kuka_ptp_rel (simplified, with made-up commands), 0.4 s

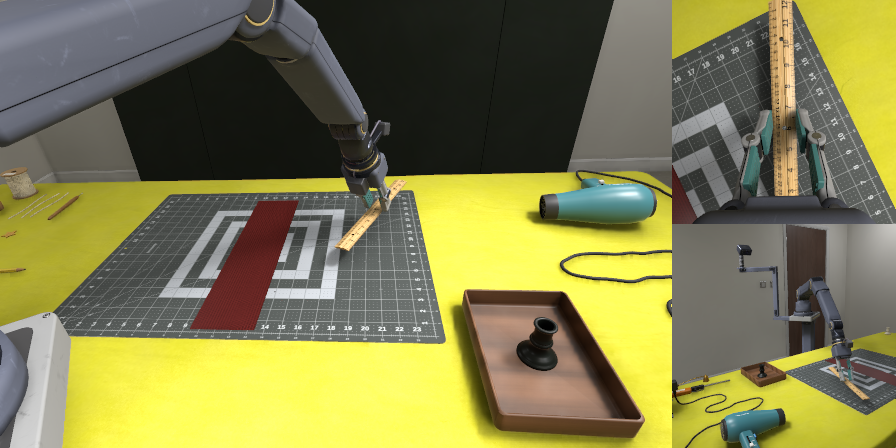R joints -29 73 6 60 -11 17 5, 676 354 820, 42 28 -86, 55 -84 0, 27. Camera 283 -235 1192, 38 77 -51, 88 -48 -6

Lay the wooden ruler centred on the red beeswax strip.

PTP_REL {A1 -4.85, A2 -8.78, A3 -0.68, A4 20.79, A5 -1.19, A6 -11.81, A7 0.10}
GRIP(24.3)
